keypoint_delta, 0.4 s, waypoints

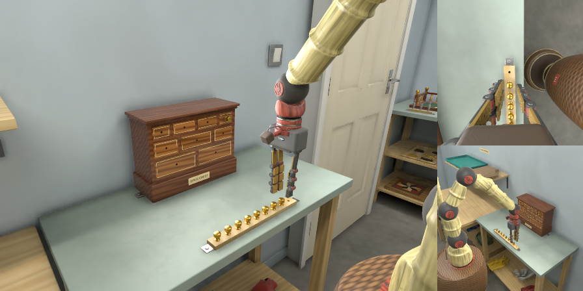R 182 393 715, 0 100 -1, 65 -1 -76, 30. Base. Camera 462, 0 35 94, 100 0 0

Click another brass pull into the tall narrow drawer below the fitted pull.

R498523500500499500500499500
